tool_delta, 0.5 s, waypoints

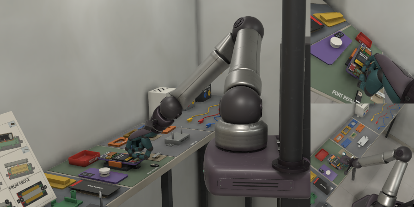R -85 613 1680, -7 100 5, -87 -8 49, 1, tips 17 36 106, 19 59 108, 7 44 64, -10 41 57, -21 41 52. Camera 638, -1 24 97, 100 4 0

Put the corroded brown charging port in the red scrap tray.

R500500487500500500499t502514491i503485490m500500499r500501499l500501499
